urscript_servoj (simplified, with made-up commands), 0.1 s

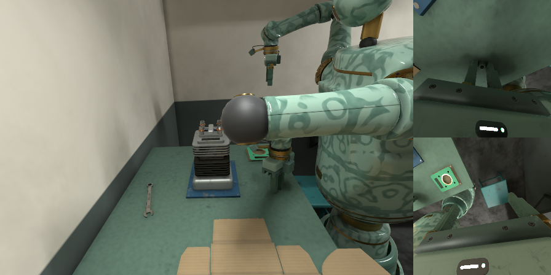R joints 31 142 -18 126 161 -85 35, 301 -412 297, 0 0 -100, 0 -100 0, 110. L joints 101 15 -117 129 -130 82 56, 292 45 14, 0 0 -100, -61 -79 0, 21. Torso joints 282. Base. Camera 380 678 458, 20 -90 -38, -98 -19 -6
right: servoj([0.5333, 2.4797, -0.3176, 2.2076, 2.8083, -1.4876, 0.6090])
right: rq_move(0)
left: servoj([1.7564, 0.2536, -2.0354, 2.2511, -2.2694, 1.4297, 0.9790])
left: rq_move(206)
set_torso([0.282])
set_base([0.000, 0.000, 0.0000])

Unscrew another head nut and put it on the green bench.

left: servoj([1.7829, 0.2616, -2.0091, 2.2709, -2.2386, 1.4459, 0.9710])
set_base([0.000, 0.000, 0.0002])
